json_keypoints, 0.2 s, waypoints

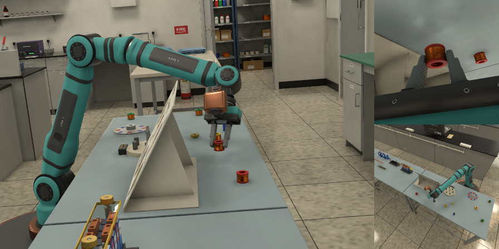R 671 -479 63, -29 -50 -81, 87 -50 0, 33. Base. Camera 420 -1960 488, 10 97 -23, 99 -12 -8
{"arm": {"points": [705.9, -418.7, 160.5, 648.0, -466.0, 63.0, 694.2, -492.5, 62.9]}, "base": [0.0, 0.0, 0.000]}

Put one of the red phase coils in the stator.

{"arm": {"points": [709.3, -352.3, 183.1, 655.6, -401.9, 85.5, 693.1, -423.4, 85.4]}}
